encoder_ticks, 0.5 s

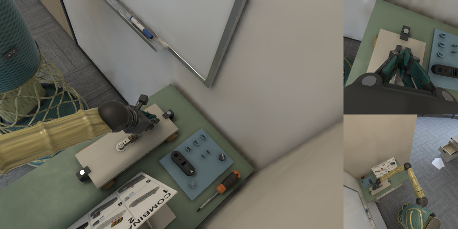R joints 111 32 64 103 110 37 -7, 780 59 855, 20 54 -82, 94 -35 0, 7. Torso joints 479. Base. Camera 971 -269 1595, -17 46 -87, 87 49 10
3316,2409,2774,3219,3295,2472,1966,7,479,0,0,2048

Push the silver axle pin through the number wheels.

3318,2421,2772,3227,3294,2474,1961,0,479,0,0,2048
